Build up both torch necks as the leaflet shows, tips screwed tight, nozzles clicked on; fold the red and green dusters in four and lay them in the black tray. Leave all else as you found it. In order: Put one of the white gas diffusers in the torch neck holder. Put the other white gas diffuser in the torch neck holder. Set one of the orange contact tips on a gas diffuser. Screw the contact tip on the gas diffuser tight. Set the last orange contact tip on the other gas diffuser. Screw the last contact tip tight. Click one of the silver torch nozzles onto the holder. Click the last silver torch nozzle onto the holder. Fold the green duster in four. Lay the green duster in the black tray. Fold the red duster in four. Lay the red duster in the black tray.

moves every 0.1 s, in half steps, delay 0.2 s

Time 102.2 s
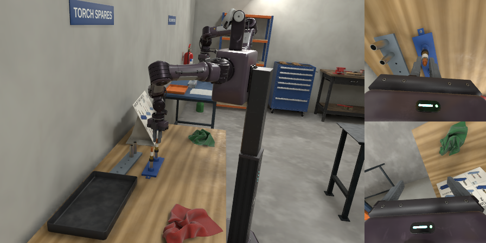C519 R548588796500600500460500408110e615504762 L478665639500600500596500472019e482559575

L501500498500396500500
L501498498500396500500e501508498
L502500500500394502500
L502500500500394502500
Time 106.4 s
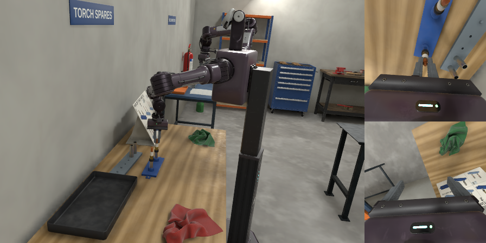C519 R548588796500600500460500408110e615504762 L477665639500600500401500515011e485568571

L504498499500602500500
L504498499500604500500e494488508
L504498499500604500500
L504498499500604500500
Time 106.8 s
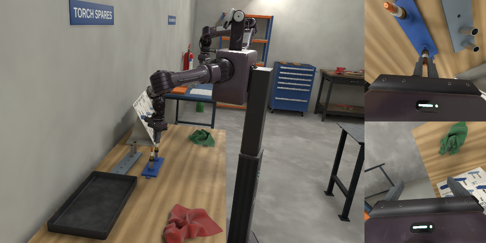C519 R548588796500600500460500408110e615504762 L477666639500600500433500574011e485567571

L504498499500604500500
L503498497500602500500e494486508
L501498498500594502500
L501498498500586502500
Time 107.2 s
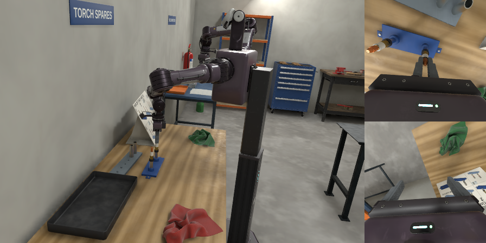C519 R548588796500600500460500408110e615504762 L478666639500600500515500599011e484564573

L501498498500578500500
L500498500500572500500
L500498500500564500500
L502498500500554500500e496492507
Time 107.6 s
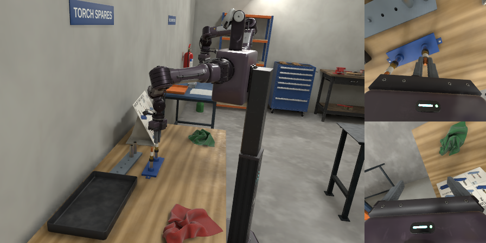C519 R548588796500600500460500408110e615504762 L478666639500600500568500573011e483563573

L502498500500532500500
L502498500500512500500
hold
hold
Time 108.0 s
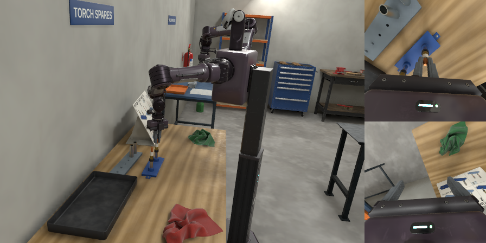C519 R548588796500600500460500408110e615504762 L477666639500600500585500553011e483561574

L501498498500542500500
L501498498500584500500
L502498500500600500500e494486508
L502498500500600500500
